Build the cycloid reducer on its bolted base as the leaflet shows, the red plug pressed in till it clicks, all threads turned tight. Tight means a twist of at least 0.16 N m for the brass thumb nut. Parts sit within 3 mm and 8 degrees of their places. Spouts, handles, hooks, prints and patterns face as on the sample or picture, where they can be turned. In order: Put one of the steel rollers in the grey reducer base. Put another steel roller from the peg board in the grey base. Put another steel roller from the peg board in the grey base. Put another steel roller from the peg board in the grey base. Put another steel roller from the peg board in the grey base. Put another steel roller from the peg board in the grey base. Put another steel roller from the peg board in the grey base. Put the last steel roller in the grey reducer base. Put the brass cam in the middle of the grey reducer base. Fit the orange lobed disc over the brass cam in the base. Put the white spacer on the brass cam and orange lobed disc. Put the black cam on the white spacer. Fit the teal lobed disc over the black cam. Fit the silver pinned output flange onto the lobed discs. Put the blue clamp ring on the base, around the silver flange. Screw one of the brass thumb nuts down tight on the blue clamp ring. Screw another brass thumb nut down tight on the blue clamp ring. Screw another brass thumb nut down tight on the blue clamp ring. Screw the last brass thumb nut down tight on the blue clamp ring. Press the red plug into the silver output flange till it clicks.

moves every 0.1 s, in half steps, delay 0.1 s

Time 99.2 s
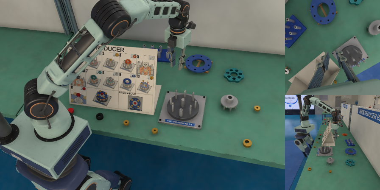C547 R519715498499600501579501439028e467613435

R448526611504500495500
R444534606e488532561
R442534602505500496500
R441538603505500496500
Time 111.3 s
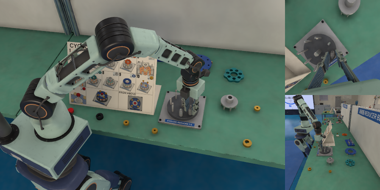C547 R531739448505600506578500438025e472613406

R500470500
R502446501
R500426503
R497424518
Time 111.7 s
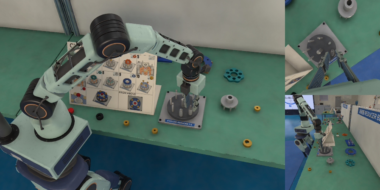C547 R532731449505600506578500438025e469610406

R491446551499500502500
R485470585
R481482607
R479482613499500502500
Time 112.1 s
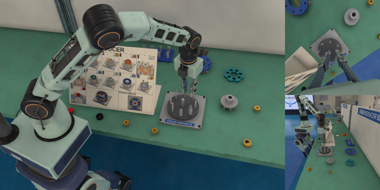C547 R529720462504600506578500437025e465605411

R478482614e509516557
R478484617499500502503
R478486614499500502503
R474490616500500500503
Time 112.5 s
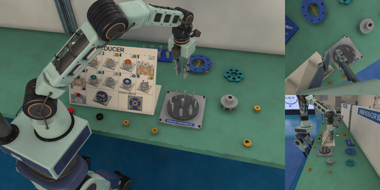C547 R524716486503600504578501437027e466608424

R469496615
R466506613
R462520612
R459530610
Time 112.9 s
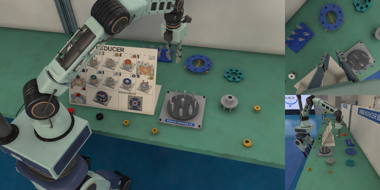C547 R517716511503600504578500437028e466614439

R460536605502500497500
R458542604
R460544601504500498500
R460544598
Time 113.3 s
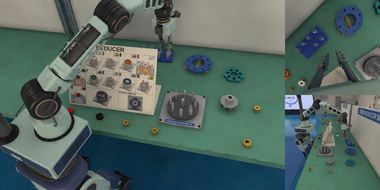C547 R508725534504600505578500437028e464625456

R465540589502500497500e484564561
R471536571
R483532542
R494526518
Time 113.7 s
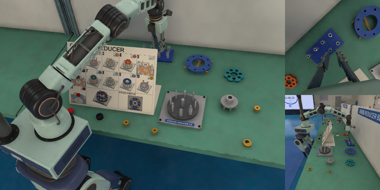C547 R501733551505600505578500437028e461639470

R499514504
hold
hold
hold
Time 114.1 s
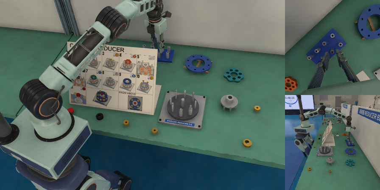C547 R500736552505600506578500437028e460642472

hold
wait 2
R500516503
R502530504
R502536504
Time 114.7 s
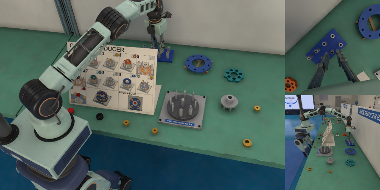C547 R500738552505600506578500437028e460642472

R502528501500500500495
R500520500
R502508501501500498472
hold
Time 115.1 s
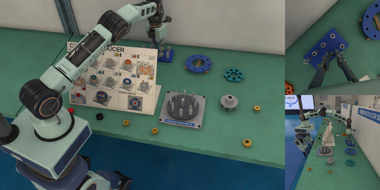C547 R501743553505600506578500437021e460646473

R500500500
hold
hold
hold
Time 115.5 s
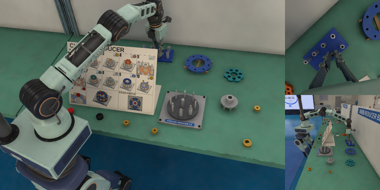C547 R501743553505600506578500437015e460646473

R500496500
R500476500
R501454496
R511444476
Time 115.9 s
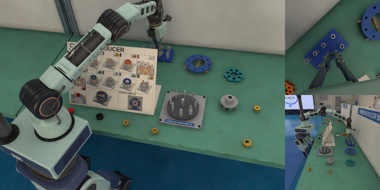C547 R501740553505600506578500437015e460645473

R527446452499502502500
R542452426498504503500
R551456408498504503500
R555458399499504502500
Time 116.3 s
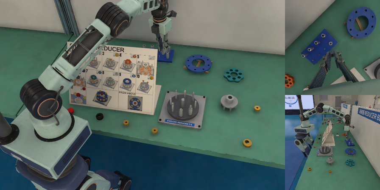C547 R507729541505600506577500436015e463634465

R555458396499506502500
R553460395498506503500e522460429
R551464398498504503500e520468432
R549474394499504502500e512466431
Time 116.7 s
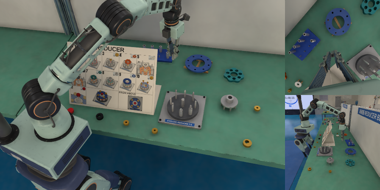C547 R519720519504600505574501433015e467623449

R544482387499506502500e508466430
R537492387498506499500e504468430
R533500384498506499500e501470430
R530506379500506500500
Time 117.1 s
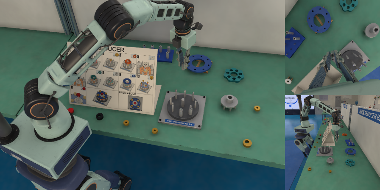C547 R528717494504600505572500430015e469615434

R529508381500504500500
R527508382500504497500
R527510387500506497500
R522516409
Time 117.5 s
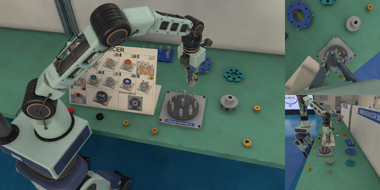C547 R535719469506600505569500428015e468610419

R516524437500502500500
R510530465
R503530487
R500520500
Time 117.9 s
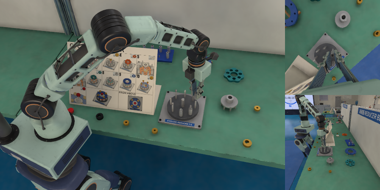C547 R538724457506600506568500426015e469610412

hold
hold
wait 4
R500508500
R500516500
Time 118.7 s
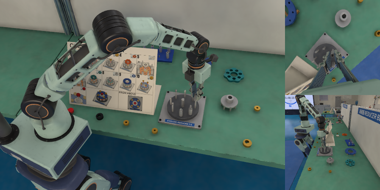C547 R538726457506600505568500426015e470611412

R499524502
R499530502
R500542500
R500548500
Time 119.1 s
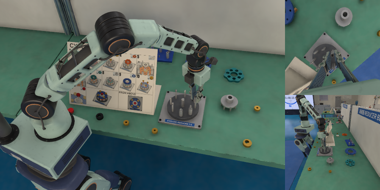C547 R538731457506600505568500426015e472613413

R500538500
R500524500
hold
hold
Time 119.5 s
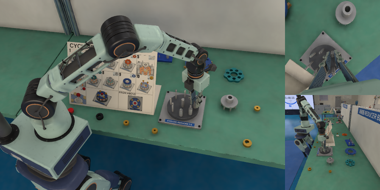C547 R538739457506600505568500426015e474617414

R500502500
hold
R500502500500500500510
hold
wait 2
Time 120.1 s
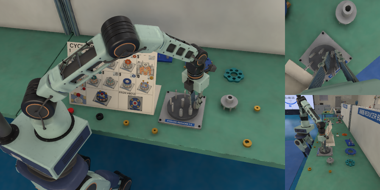C547 R538739457506600505568500426025e475617414

R500494500
R500474500
R500450500e485478491
R502430501e479470489
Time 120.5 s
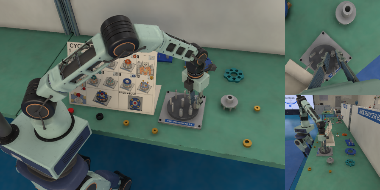C547 R538737457506600505568500426025e474616414

R500424510e475470496
R498448539e488486516
R496478575e502506537
R496500600e511522554
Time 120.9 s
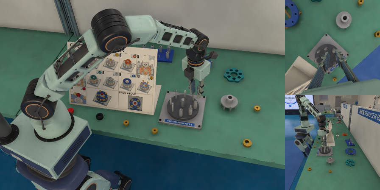C547 R537723460506600506568500426025e469610414

R493506614500498500500
R493506618
R493504621501498498503
R490506618
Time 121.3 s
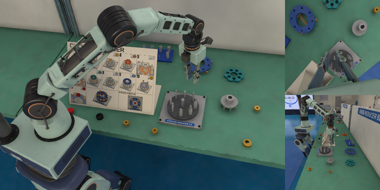C547 R536723484506600505568500427025e472616427

R484508619504500498500
R474512616
R463514610502500497500
R454518609504500495500
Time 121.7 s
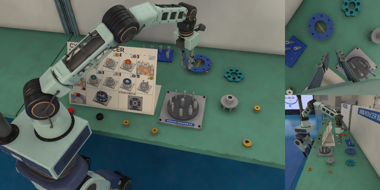C547 R532725509506600507569501427028e472625443

R448520604504502495500
R444520603504502495500e477528556
R443520600504500495500e475530556
R445520594505500496500e473530555
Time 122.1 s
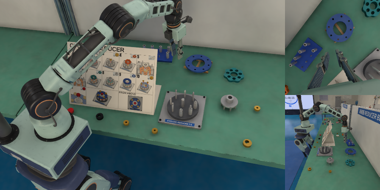C547 R521729532509599508568500427028e467632457

R455520579505502496500
R472522549
R487526523501500498500
R498516506
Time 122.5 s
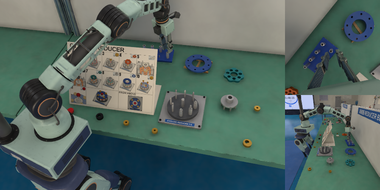C547 R511734549511599510567500426028e462638468

hold
R500498500
hold
hold
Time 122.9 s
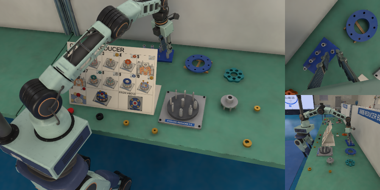C547 R511736550512599511567500426028e462640469

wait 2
R503514502
R506530505
R505536504
R502530501500500500495
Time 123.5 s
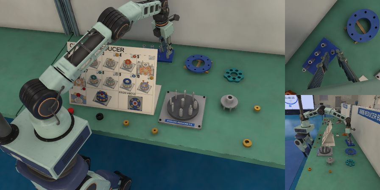C547 R511739550511599511567500426028e462642470

R502518501
R502508501501500498474
R500502500
hold
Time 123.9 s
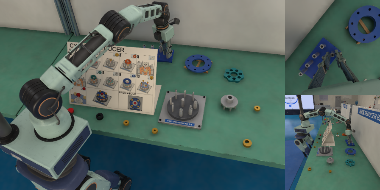C547 R512743550512599511568500426017e463645470

hold
hold
hold
R500496500
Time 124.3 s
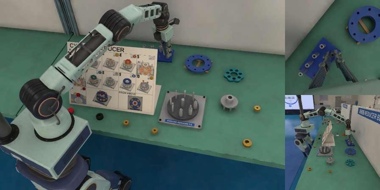C547 R511743550512599511567500426015e463644470

R500478500
R500456497
R505442481
R510440457499500502500
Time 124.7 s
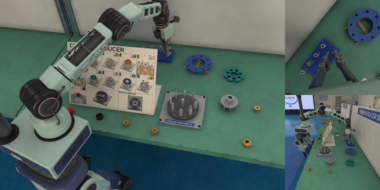C547 R511739550512599511568500426015e462641469

R516444429
R519446409498500503500
R521448400
R524446397498498503500e511438420
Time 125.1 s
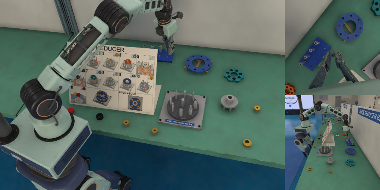C547 R515726536512599511568500426015e464627458

R522450396
R522454393499498504500
R517464392499498504500
R515474388498498503500
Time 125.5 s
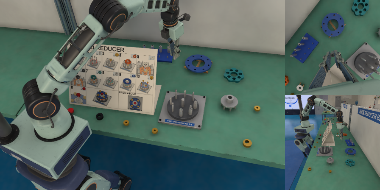C547 R520716514510599511569501427015e464613441

R507486389
R497498386500498500500
R487508386
R477516389498498499500
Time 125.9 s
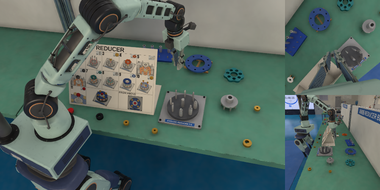C547 R521712490509599511570501428015e461603425

R471522390498498499500e469468441
R469524393e469472441
R471522400501500498500e471476450
R475522421e476482462
